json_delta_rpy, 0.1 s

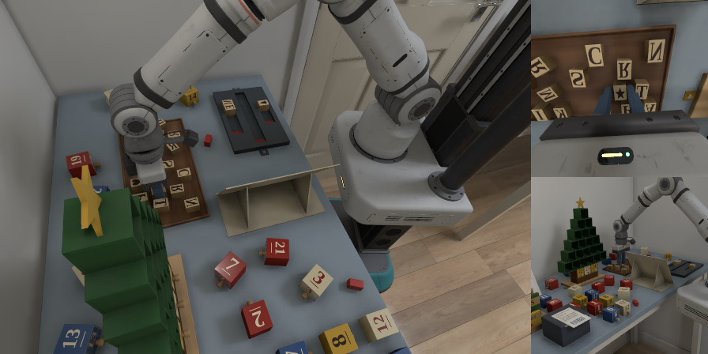R 627 176 30, 0 0 -100, -33 94 0, 28. Base. Camera 463 564 601, -11 -60 -79, -99 4 11

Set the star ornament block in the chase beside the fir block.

{"arm": {"grip": 0.00}}
